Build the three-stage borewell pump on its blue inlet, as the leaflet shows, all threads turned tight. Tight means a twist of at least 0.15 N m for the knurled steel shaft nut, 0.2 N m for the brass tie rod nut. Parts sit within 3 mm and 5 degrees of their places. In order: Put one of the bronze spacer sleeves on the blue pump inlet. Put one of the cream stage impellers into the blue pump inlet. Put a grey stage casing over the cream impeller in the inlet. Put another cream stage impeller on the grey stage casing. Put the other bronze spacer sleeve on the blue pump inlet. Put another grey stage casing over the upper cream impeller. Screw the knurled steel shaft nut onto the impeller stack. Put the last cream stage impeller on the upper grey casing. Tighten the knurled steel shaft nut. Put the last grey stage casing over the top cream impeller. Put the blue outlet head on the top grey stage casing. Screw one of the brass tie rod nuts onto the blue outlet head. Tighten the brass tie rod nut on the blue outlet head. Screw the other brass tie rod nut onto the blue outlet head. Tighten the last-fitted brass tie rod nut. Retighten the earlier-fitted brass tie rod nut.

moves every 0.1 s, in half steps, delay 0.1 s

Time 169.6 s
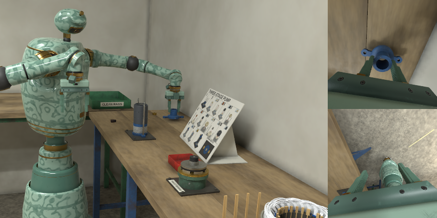C512 R414594638501600500406501466086e348561618 L521628833501600500598499521046e452558855

L464436420500540500500
L461446410500540500500
L458448407497540501500
L457450405497540501500
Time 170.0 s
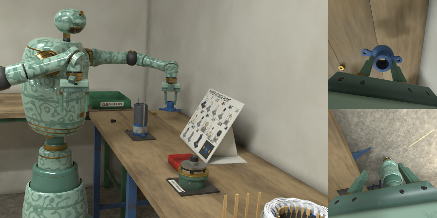C512 R414595638500600500406500466086e348561618 L512614814501600500599499488046e452552855

L458450407499540502500
L460448408500540500500
L459448405500540500500
L458450407500540500500
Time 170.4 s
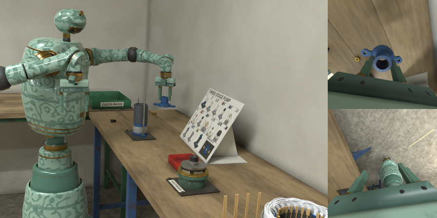C512 R414595638500600500406500466086e348561618 L503603794501600500591500458046e455546849

L457450409499540502500
L459450410497540501500
L460450408498538499500
L460450408500538500500
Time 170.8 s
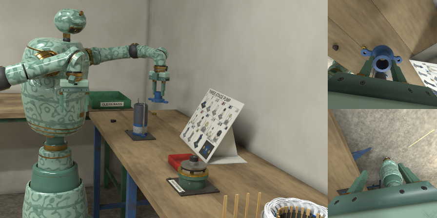C512 R414595638500600500406500466086e348561618 L495595777500600500577500436046e459539838

L457452409500540500500
L458460407498540499500
L458466407498538499500
L463474417500534500500
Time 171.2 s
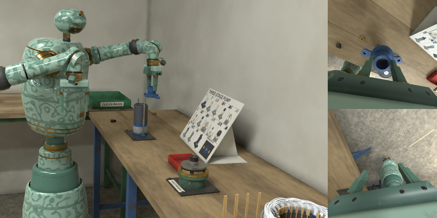C512 R414595638501600500406500466086e348561618 L486586757500600500554500416046e461533823

L470482434500526500500
L478490457500518500500
L487494475498510499500
L495496490498504499500
